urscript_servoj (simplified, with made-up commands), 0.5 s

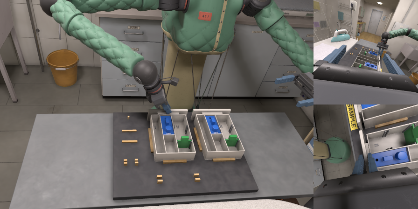R joints 101 71 -109 119 -69 58 -50, 646 -297 86, 1 51 -86, 100 -2 0, 14. L joints 49 40 -36 108 115 -47 139, 784 77 291, 17 -98 -7, -99 -17 1, 110. Torso joints 655. Camera 1407 -529 825, -72 17 -67, 13 98 11
right: servoj([1.7554, 1.2409, -1.9032, 2.0844, -1.1963, 1.0134, -0.8643])
right: rq_move(221)
left: servoj([0.8589, 0.7029, -0.6204, 1.8878, 2.0033, -0.8275, 2.4313])
left: rq_move(0)
set_torso([0.655])

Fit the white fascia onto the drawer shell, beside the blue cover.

right: servoj([1.7579, 1.2409, -1.9053, 2.0903, -1.2073, 1.0171, -0.8536])
right: rq_move(209)
left: servoj([0.8578, 0.7062, -0.6189, 1.8947, 2.0027, -0.8251, 2.4335])
set_torso([0.656])
